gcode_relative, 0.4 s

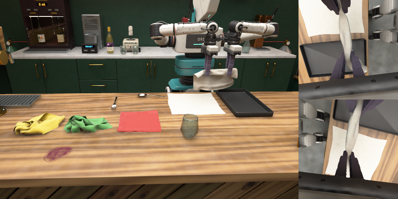R 427 -40 1086, 0 0 -100, 100 2 0, 8. L 428 91 1088, 0 -1 -100, -100 1 0, 18. Base. Camera 1626 -498 1463, -91 9 -40, 10 100 1

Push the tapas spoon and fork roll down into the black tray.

T1 G91 G1 X0.0 Y0.0 Z0.0 A0.0 B0.0 C0.0 S6.9
T2 G91 G1 X0.0 Y0.0 Z0.0 A0.0 B0.0 C0.0 S14.6
M100 (base) 0.0 0.0 -2.4
